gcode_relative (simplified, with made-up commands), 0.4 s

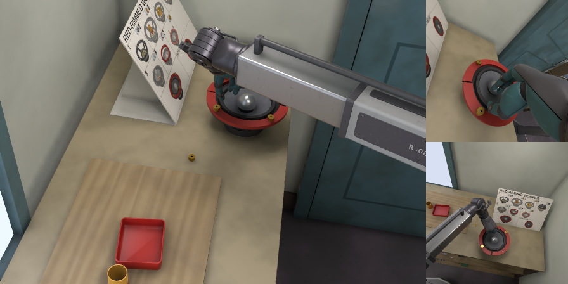R 715 -269 146, 0 -1 -100, -36 -93 0, 28, tips 15 25 122, 24 68 123, 6 68 123, -8 31 78, -18 32 70. Base. Camera 383 819 1059, 23 -68 -70, -92 -37 7

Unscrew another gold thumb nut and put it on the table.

G91 G1 X15.7 Y25.3 Z-9.2 A-0.1 B-0.3 C-28.6 S21.5
M100 (thumb) 0.2 2.9 -0.6
M100 (index) 0.1 -0.7 0.1
M100 (middle) 0.0 -1.8 -1.0
M100 (ring) -1.0 0.3 1.0
